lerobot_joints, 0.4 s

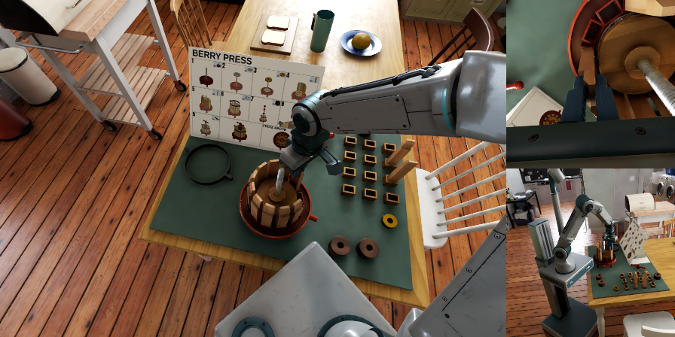R joints -25 28 46 120 -30 44 1, 248 375 192, 1 -1 -100, -100 0 -1, 10. Torso joints 520. Base. Head 52 61. Camera -36 202 764, 30 39 -87, 79 -61 0
{"j1.pos": -25.3, "j2.pos": 27.6, "j3.pos": 46.5, "j4.pos": 120.1, "j5.pos": -29.7, "j6.pos": 44.3, "j7.pos": 0.5, "grip.pos": 9, "t1.pos": 520.0, "forward.pos": 0.0, "left.pos": 0.0, "turn_left.pos": 0.0, "pan.pos": 52.2, "tilt.pos": 60.9}

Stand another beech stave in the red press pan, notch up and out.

{"j1.pos": -24.9, "j2.pos": 27.9, "j3.pos": 46.6, "j4.pos": 120.2, "j5.pos": -29.6, "j6.pos": 43.8, "j7.pos": 0.1, "grip.pos": 21, "t1.pos": 519.7, "forward.pos": 0.1, "left.pos": 0.0, "turn_left.pos": 0.0, "pan.pos": 52.2, "tilt.pos": 60.8}
